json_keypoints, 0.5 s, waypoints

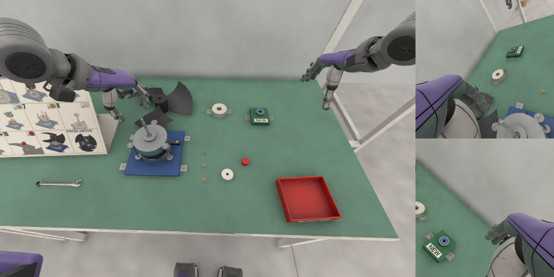R 528 -265 209, 0 0 -100, 97 23 0, 96, tips 15 -12 123, 21 106 124, 4 106 125, -13 107 122. L 422 226 202, 0 0 -100, -80 60 0, 52, tips 15 -13 124, 24 -80 125, 6 -80 125, -10 -40 66. Base. Head 4 55. Camera 114 5 537, 57 4 -82, 8 -100 0
{"right": {"points": [527.4, -265.3, 329.2, 471.1, -278.3, 209.1, 584.1, -252.0, 209.3], "thumb": [15.0, -12.1, 123.0], "index": [21.1, 105.7, 124.2], "middle": [3.9, 106.4, 125.3], "ring": [-12.6, 106.8, 121.6]}, "left": {"points": [421.8, 226.6, 321.6, 392.9, 247.9, 201.5, 450.6, 204.4, 201.6], "thumb": [14.9, -13.1, 124.2], "index": [23.7, -80.4, 125.4], "middle": [5.9, -80.3, 124.9], "ring": [-9.9, -40.2, 66.2]}, "base": [0.0, 0.0, 0.000], "head": [0.075, 0.962]}

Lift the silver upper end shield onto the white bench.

{"right": {"points": [527.5, -265.4, 329.1, 471.1, -278.3, 209.0, 584.1, -252.1, 209.2], "thumb": [14.9, -12.0, 123.1], "index": [21.1, 105.6, 124.2], "middle": [3.9, 106.3, 125.3], "ring": [-12.6, 106.7, 121.6]}, "left": {"points": [415.3, 207.5, 261.6, 386.4, 228.7, 141.5, 444.0, 185.3, 141.6], "thumb": [14.7, -13.4, 124.5], "index": [23.4, -80.5, 125.2], "middle": [6.0, -79.7, 124.9], "ring": [-9.9, -40.2, 65.8]}, "base": [0.0, -0.1, 0.000]}
